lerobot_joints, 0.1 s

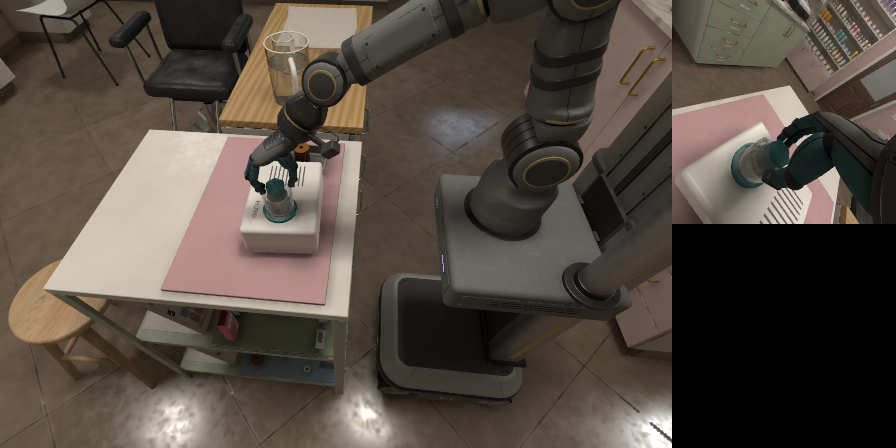R joints 2 8 4 115 19 23 -29, 505 50 165, -1 -1 -100, 96 27 -1, 40, tips 12 13 104, 20 65 105, 6 66 106. Torso joints 498. Base. Camera 346 464 619, 7 -59 -80, -99 -10 -1
{"j1.pos": 1.5, "j2.pos": 7.6, "j3.pos": 3.6, "j4.pos": 115.1, "j5.pos": 18.6, "j6.pos": 22.7, "j7.pos": -28.7, "grip.pos": 50, "thumb_x.pos": 12.2, "thumb_y.pos": 12.8, "thumb_z.pos": 104.2, "index_x.pos": 19.9, "index_y.pos": 65.3, "index_z.pos": 105.2, "middle_x.pos": 5.8, "middle_y.pos": 65.7, "middle_z.pos": 105.6, "t1.pos": 497.7, "forward.pos": 0.0, "left.pos": 0.0, "turn_left.pos": 0.0}

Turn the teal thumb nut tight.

{"j1.pos": 18.5, "j2.pos": 13.3, "j3.pos": 16.0, "j4.pos": 108.5, "j5.pos": 36.2, "j6.pos": 36.1, "j7.pos": -68.7, "grip.pos": 50, "thumb_x.pos": 12.2, "thumb_y.pos": 12.9, "thumb_z.pos": 104.2, "index_x.pos": 19.9, "index_y.pos": 65.4, "index_z.pos": 105.1, "middle_x.pos": 5.8, "middle_y.pos": 65.8, "middle_z.pos": 105.7, "t1.pos": 497.9, "forward.pos": 0.0, "left.pos": 0.1, "turn_left.pos": 0.0}
